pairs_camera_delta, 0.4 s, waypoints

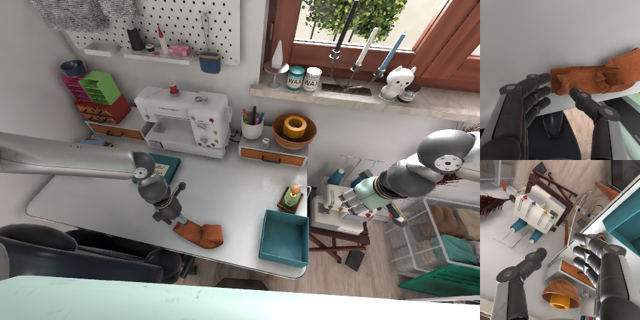R 367 119 612, 10 36 93, -89 46 -8, 42, tips 0 -31 145, 23 29 147, 0 29 146, -23 29 147. L -234 224 735, 5 63 77, 86 37 -35, 30, tips 0 25 145, 23 -22 147, 0 -23 146, -23 -22 147. Base. Head 3 53. Camera 778, 0 -60 -80

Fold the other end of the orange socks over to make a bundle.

R: position x=+0 y=+0 z=+0 rotation rx=+0.0 ry=-0.1 rz=+0.1 thumb thumb_x=+0 thumb_y=+0 thumb_z=+0 index index_x=+0 index_y=+0 index_z=+0 middle middle_x=+0 middle_y=-1 middle_z=+0 ring ring_x=+0 ring_y=+0 ring_z=+0 | L: position x=-4 y=+2 z=+7 rotation rx=+0.1 ry=-0.3 rz=+0.3 grip=+1 thumb thumb_x=+0 thumb_y=+1 thumb_z=+0 index index_x=+0 index_y=+0 index_z=+0 middle middle_x=+0 middle_y=-1 middle_z=+0 ring ring_x=+0 ring_y=+0 ring_z=+0 | base forward=+0 left=+0 turn_left=+0.0
